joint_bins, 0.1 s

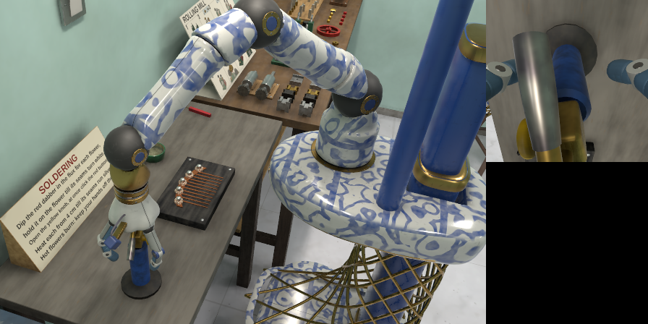R joints -39 49 21 78 -18 57 89, 401 437 97, -1 0 -100, 90 -44 -1, 78, tips 0 -47 147, 41 24 147, -41 24 147. Torso joints 541. Base. Camera 59 994 821, 20 -77 -61, -95 -30 6

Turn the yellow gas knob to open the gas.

128 126 128 127 129 131 127 140 128 128 128 128 128 128 128 128 128 128 128 128 128
